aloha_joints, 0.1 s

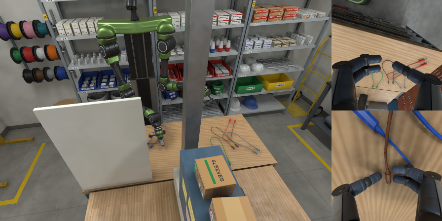R joints -36 16 71 -16 -50 -143, 536 99 1, -3 12 -99, -99 -13 1, 20, tips 0 -18 129, 12 18 130, -12 19 131. L joints 50 -12 128 -23 -81 -129, 302 519 152, 22 4 -97, -17 99 0, 21, tips 0 20 130, 12 -18 130, -12 -19 130. Torso joints 763. Base. Camera 1505 30 1113, -78 9 -63, 14 99 -3
[0.874, -0.201, 2.238, -0.393, -1.413, -2.254, 0.17, 0.000, 0.020, 0.130, 0.012, -0.018, 0.130, -0.012, -0.019, 0.130, -0.626, 0.288, 1.239, -0.285, -0.880, -2.495, 0.16, 0.000, -0.018, 0.129, 0.012, 0.018, 0.130, -0.012, 0.019, 0.131, 0.763, 0.000, 0.000, 0.000]

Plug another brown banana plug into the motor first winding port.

[0.872, -0.199, 2.237, -0.394, -1.415, -2.253, 0.17, 0.000, 0.020, 0.130, 0.012, -0.018, 0.130, -0.012, -0.019, 0.131, -0.625, 0.288, 1.226, -0.283, -0.873, -2.494, 0.18, 0.000, -0.020, 0.130, 0.012, 0.018, 0.130, -0.012, 0.020, 0.131, 0.763, 0.000, 0.000, 0.000]
